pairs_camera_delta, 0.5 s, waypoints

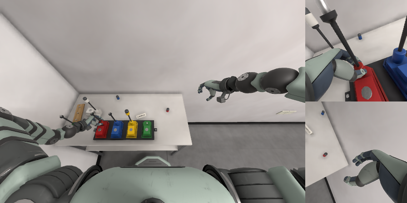R 270 -34 534, 0 56 83, -42 -76 50, 43, tips 13 11 104, 20 67 106, 6 67 105, -8 34 55. L -367 146 724, 48 41 78, 19 82 -54, 16, tips 19 -25 104, 20 -53 105, 5 -54 104, -8 -35 48. Base. Head 0 56. Camera 1555, 0 -56 -83

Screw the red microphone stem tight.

R: position x=-16 y=+7 z=+27 rotation rx=+0.0 ry=+0.1 rz=+0.2 grip=-9 thumb thumb_x=+0 thumb_y=+5 thumb_z=-1 index index_x=+0 index_y=-3 index_z=+0 middle middle_x=+0 middle_y=-3 middle_z=-1 ring ring_x=+0 ring_y=+0 ring_z=+0 | L: position x=-1 y=+0 z=-3 rotation rx=-0.1 ry=-4.3 rz=-6.4 grip=-12 thumb thumb_x=+0 thumb_y=+1 thumb_z=+0 index index_x=+1 index_y=+0 index_z=+0 middle middle_x=+0 middle_y=-1 middle_z=+0 ring ring_x=+0 ring_y=+0 ring_z=+0 | base forward=+0 left=+0 turn_left=+0.0
